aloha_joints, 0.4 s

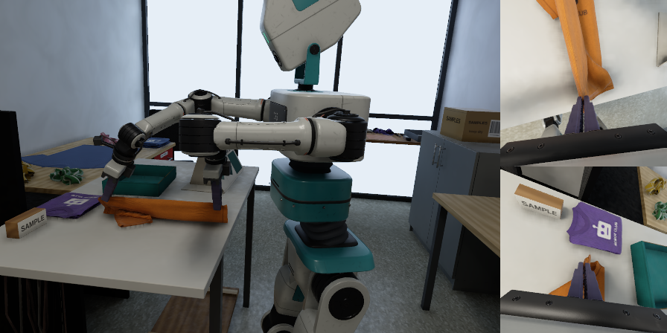R joints 95 19 -112 70 -111 75 70, 657 -210 75, 39 -35 -85, -27 -93 25, 4. L joints 90 2 -98 105 -90 68 86, 296 -126 70, -8 -25 -97, -27 -93 26, 4. Torso joints 396. Base. Camera 377 981 480, -16 -96 -24, -99 15 4
[1.573, 0.041, -1.703, 1.828, -1.579, 1.179, 1.501, 0.03, 1.659, 0.327, -1.951, 1.218, -1.936, 1.314, 1.222, 0.03, 0.396, 0.000, 0.000, 0.000]

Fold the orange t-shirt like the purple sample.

[1.534, 0.170, -1.756, 1.900, -1.630, 1.140, 1.449, 0.00, 1.582, 0.179, -1.946, 1.046, -1.945, 1.292, 1.222, 0.00, 0.396, 0.000, 0.000, 0.000]
